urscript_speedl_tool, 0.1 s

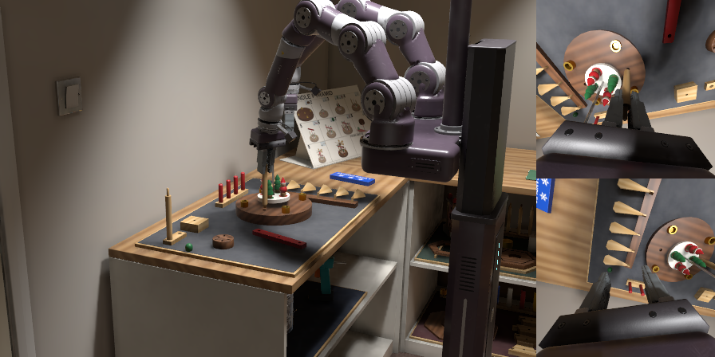R 68 496 2262, 0 100 0, 1 0 -100, 56. L -9 554 2009, -9 98 15, -82 1 -57, 15. Base. Camera 728, 0 28 96, 100 0 0

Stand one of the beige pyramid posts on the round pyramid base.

speedl(in_tool([0.000, 0.000, 0.000, 0.00, 0.00, 0.00]), a=5) # right
rq_move(103) # right
speedl(in_tool([0.000, -0.006, -0.005, 0.00, 0.00, 0.00]), a=5) # left
rq_move(255) # left
set_base([0.000, 0.000, 0.00])
